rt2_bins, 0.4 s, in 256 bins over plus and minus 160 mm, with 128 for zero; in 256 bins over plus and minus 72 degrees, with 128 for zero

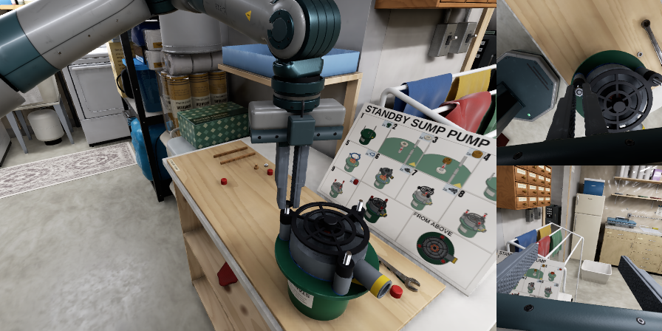R 520 -382 536, 98 19 -7, 18 -98 -3, 128. L 538 -20 217, 0 0 -100, 90 -44 0, 12. Base. Camera 298 -293 491, 44 74 -50, 86 -52 -1

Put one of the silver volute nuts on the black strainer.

0 128 128 128 128 128 128 0 128 128 122 128 128 128 255 128 128 128
